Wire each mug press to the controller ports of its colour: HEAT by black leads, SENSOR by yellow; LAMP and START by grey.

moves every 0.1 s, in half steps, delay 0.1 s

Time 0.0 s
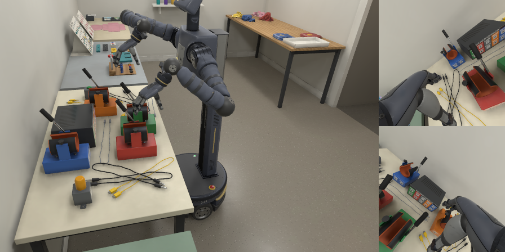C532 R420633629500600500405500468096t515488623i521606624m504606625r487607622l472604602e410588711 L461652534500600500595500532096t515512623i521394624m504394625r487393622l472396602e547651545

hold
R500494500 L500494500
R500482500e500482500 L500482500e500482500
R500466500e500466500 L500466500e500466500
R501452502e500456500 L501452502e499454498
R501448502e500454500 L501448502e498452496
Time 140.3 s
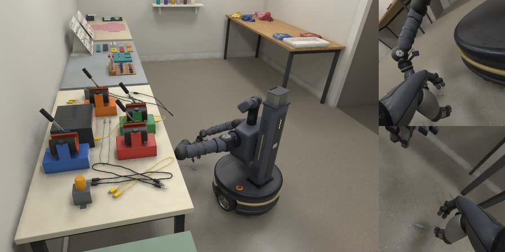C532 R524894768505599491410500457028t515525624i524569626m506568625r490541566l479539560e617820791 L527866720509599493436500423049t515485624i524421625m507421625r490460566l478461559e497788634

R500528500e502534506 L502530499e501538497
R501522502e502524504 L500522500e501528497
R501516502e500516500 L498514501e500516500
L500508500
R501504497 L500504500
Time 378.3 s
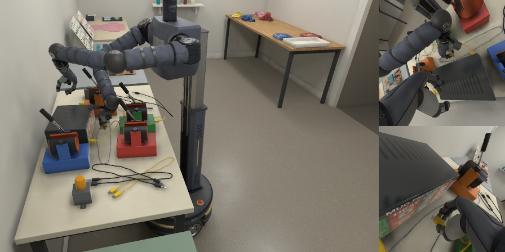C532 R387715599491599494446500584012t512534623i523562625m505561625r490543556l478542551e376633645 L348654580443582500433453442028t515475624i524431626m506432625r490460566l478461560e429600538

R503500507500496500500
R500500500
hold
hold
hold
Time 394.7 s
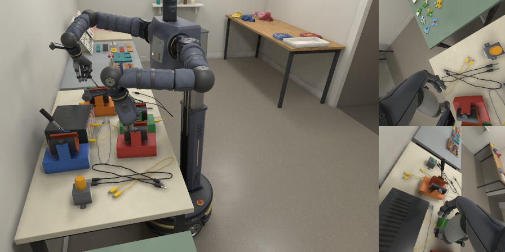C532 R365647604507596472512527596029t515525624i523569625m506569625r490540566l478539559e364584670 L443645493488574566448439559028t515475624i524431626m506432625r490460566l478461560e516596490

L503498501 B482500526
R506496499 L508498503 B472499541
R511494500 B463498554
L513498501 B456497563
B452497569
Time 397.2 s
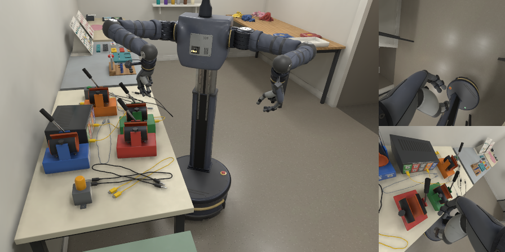C532 R454647565524596484443527578029t515525624i523569625m506569625r490540566l478539559e409584611 L587644538446574539422438508028t515475624i524431626m506432625r490460566l478461560e643596587

R496506491 L496504491 B541499471
B551498463
B557498455
B562497450
R494500502 L494498501 B564497448
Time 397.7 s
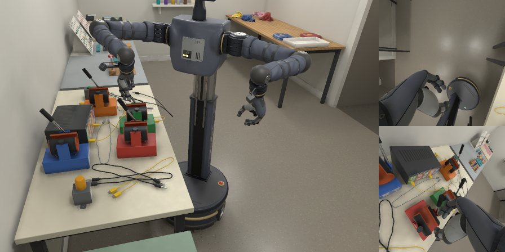C532 R427647551521596481457527586029t515525624i523569625m506569625r490540566l478539559e390584605 L554645501453574548424438521028t515475624i524431626m506432625r490460566l478461560e616596539

B564497448
L498500501 B561497450
B556498453
B548498460
B539499468
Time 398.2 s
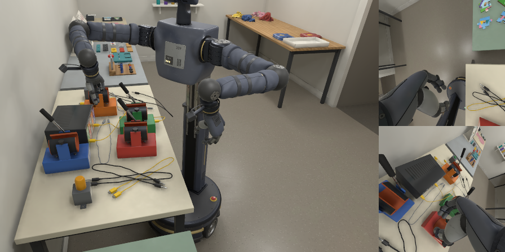C532 R398648542518596478473527592029t515525624i523569625m506569625r490540566l478539559e373584602 L514645471462574556429439533028t515475624i524431626m506432625r490460566l478461560e585596502

B529499476
L507496506 B518500487
R508496503 L509498505
L511498504
R508496503
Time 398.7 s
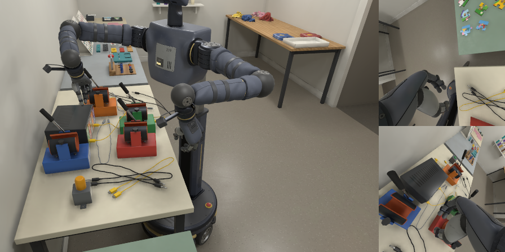C532 R387648539517596476478527594029t515525624i523569625m506569625r490540566l478539559e364584601 L499645462466574558430439538028t515475624i524431626m506432625r490460566l478461560e568596485

hold
hold
hold
hold
hold
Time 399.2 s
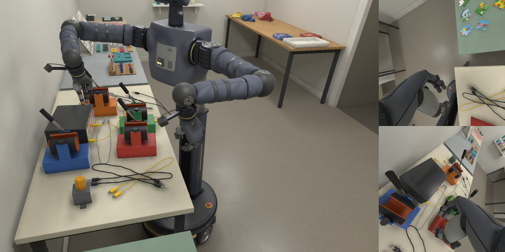C532 R387648540516596476479527594029t515525624i523569625m506569625r490540566l478539559e364584601 L499645463466574558431439538028t515475624i524431626m506432625r490460566l478461560e569596486

hold
hold
hold
R497500499e500504500 L497498499e500506500
R500498500e501508502 Le500512500
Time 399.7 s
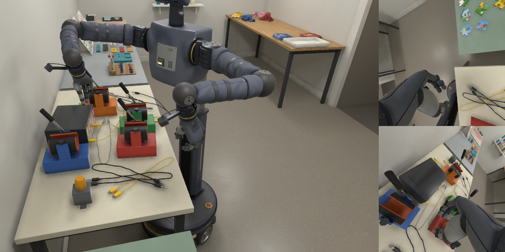C532 R387647540516596476479527594029t515525624i523569625m506569625r490540566l478539559e364584601 L500645463466574558431438538028t515475624i524431626m506432625r490460566l478461560e568596485

Re501514502 Le497520499
Re502516504 Le497524499
Re503516503 L501500502e497524499
R498500501e503516501 Le497524499
Re501514502 Le497518499
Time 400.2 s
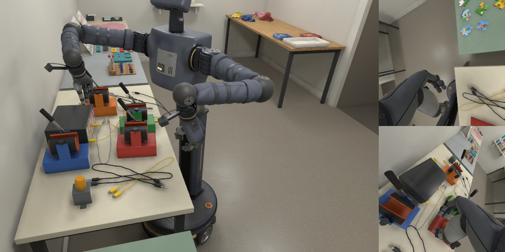C532 R387647540516596476479527594029t515525624i523569625m506569625r490540566l478539559e364588602 L500645463466574558431439538028t515475624i524431626m506432625r490460566l478461560e568603485

R500500500 L500500500
hold
hold
hold
R488510518501498502500e496494517
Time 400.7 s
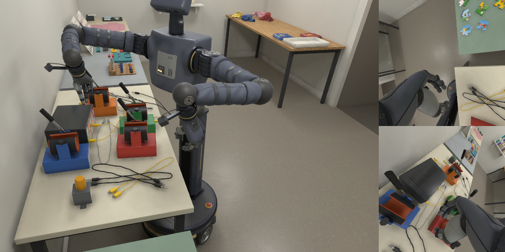C532 R387647540516596476479527594029t515525624i523569625m506569625r490540566l478539559e364589602 L500645463466574558431438538028t515475624i524431626m506432625r490460566l478461560e568604485

R474518540501496502500e493484538
R456524565503494503500e489476561
R445530580503492503500e485490576
R439536590503490503500e483510586
R437538595504490505500e485520591
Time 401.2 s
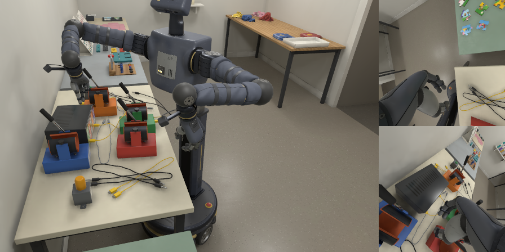C532 R377653555515597479473525593029t515525624i523569625m506569625r490540566l478539559e362586614 L500645463466574558431438538028t515475624i524431626m506432625r490460566l478461560e568604485

R437540595505490507500e490524594
R438540594505492507500e497526593
R438538594502492506500e504528594
R438538592502490506500
R436540593505490507500
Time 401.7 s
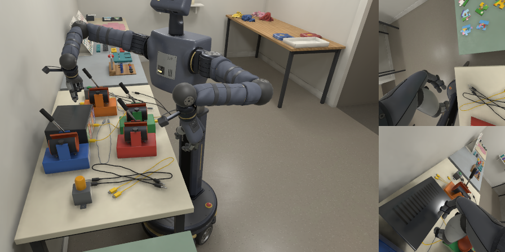C532 R360664581512598483464521591029t515525624i523569625m506569625r490540566l478539559e360593640 L500645463466574558431438538028t515475624i524431626m506432625r490460566l478461560e568604485

R437540595505490507500
R438542594503490507500
R440542593503490507500
R441544595503490507500
R442546593503490507500
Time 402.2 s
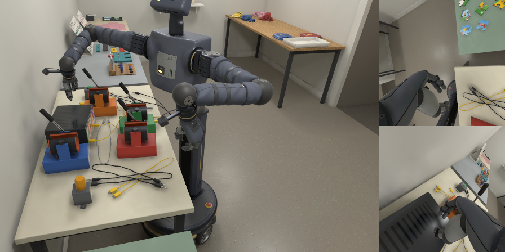C532 R343675606509599487454516587029t515525624i523569625m506569625r490540566l478539559e366602664 L500645463466574558431438538028t515475624i524431626m506432625r490460566l478461560e568604485

R444550592503488507500
R447554593504488509500
R451558593504486509500
R457562591503484512500
R461566591503484512500e527500536
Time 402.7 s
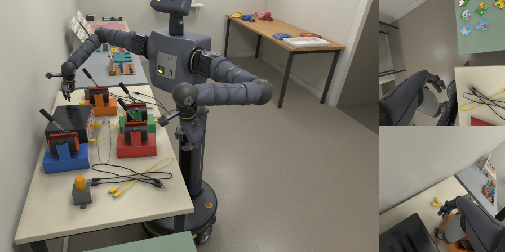C532 R329690632504599490443510582029t515525624i523569625m506569625r490540566l478539559e376609680 L500645463466574558431438538028t515475624i524431626m506432625r490460566l478461560e568604485

R467568590503484512500e519492524
R472566586503482512500e513492516
R476562576501482513500e507490510
R483548557500488511500e501490502
R488530538501492506500
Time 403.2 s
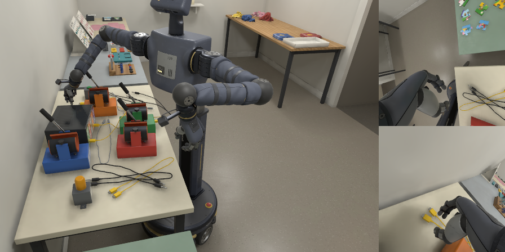C532 R320708656494600493430501571029t515525624i523569625m506569625r490540566l478539559e382607686 L500645463466574558431438538028t515475624i524431626m506432625r490460566l478461560e568604485

R495514518
hold
hold
R500500500
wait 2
R505500502500508500500
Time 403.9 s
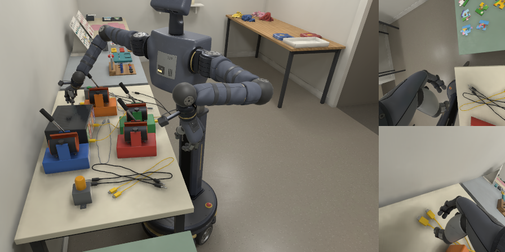C532 R319710658493600493428500570029t515525624i523569625m506569625r490540566l478539559e382607686 L500645463466574558431438538028t515475624i524431626m506432625r490460566l478461560e568604485

R509500505501514502500
R506500504501510502500
R503500501500504500500
hold
hold
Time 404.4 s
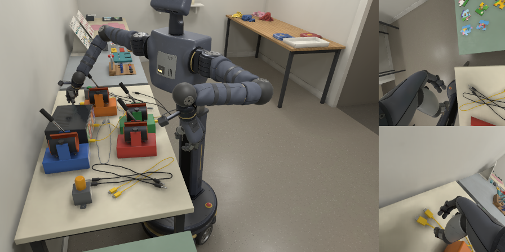C532 R321710659492599493434500575029t515525624i523569625m506569625r490540566l478539559e381607685 L500645463466574558431438538028t515475624i524431626m506432625r490460566l478461560e568604485

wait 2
R493510488
R483524477
R476534469
R476538469
R485538480
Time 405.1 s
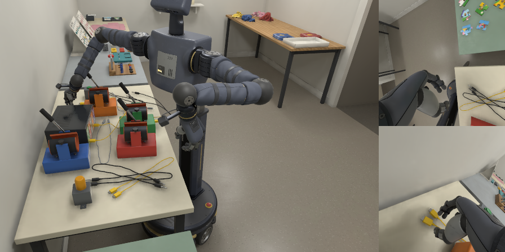C532 R318715655492599493433500575029t515525624i523569625m506569625r490540566l478539559e376609679 L500645463466574558431438538028t515475624i524431626m506432625r490460566l478461560e568604485

R494532492498500501500
R502524495
R506520493
R507516495
R508516492t500503500m500501500
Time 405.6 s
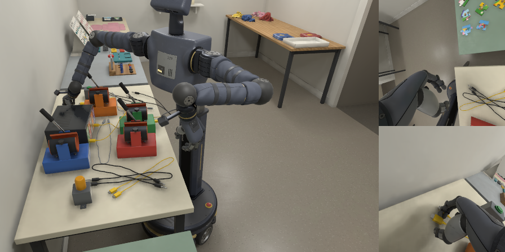C532 R316723651491599493434500575029t515525624i523569625m506569625r490540566l478539559e371612671 L500645463466574558431438538028t515475624i524431626m506432625r490460566l478461560e568604485

R506514493t500504500i500501500m500501500
R502506499 L498500501
R502506499499498498500t500504500
R500506500
Rt500503500m500501501
